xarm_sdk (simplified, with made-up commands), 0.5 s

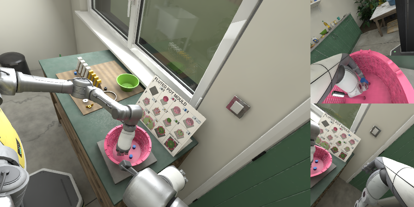R 449 -463 333, 0 0 -100, 100 0 0, 104, tips 9 -10 133, 25 112 135, 6 113 135, -11 113 131. L 492 -181 64, 4 5 -100, 70 71 6, 3, tips 16 -36 134, 17 -62 135, 7 -49 68, -11 -47 60. Base. Camera 237 -513 867, 55 46 -70, 77 -60 22
right.set_servo_cartesian([449.2, -462.9, 332.8, -179.9, 0.0, 90.0])
right.set_gripper_position(850)
right.move_thumb(8.8, -10.0, 133.1)
right.move_index(24.9, 112.3, 134.9)
right.move_middle(6.5, 112.7, 135.3)
right.move_ring(-11.4, 113.1, 131.3)
left.set_servo_cartesian([491.6, -180.6, 64.1, 176.4, -0.2, 135.3])
left.set_gripper_position(24)
left.move_thumb(16.2, -36.4, 133.8)
left.move_index(17.1, -62.3, 135.2)
left.move_middle(6.9, -48.7, 67.5)
left.move_ring(-10.8, -46.9, 60.4)
base.move(0.0, 0.0, 0.0)

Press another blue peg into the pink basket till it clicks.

right.set_servo_cartesian([449.2, -462.8, 332.9, -179.8, 0.1, 90.0])
right.move_middle(6.5, 112.7, 135.4)
left.set_servo_cartesian([491.2, -178.7, 63.9, 176.4, -0.2, 135.4])
left.set_gripper_position(0)
left.move_thumb(21.3, -72.4, 116.8)
left.move_index(24.6, -27.8, 116.4)
left.move_middle(6.9, -48.7, 67.4)
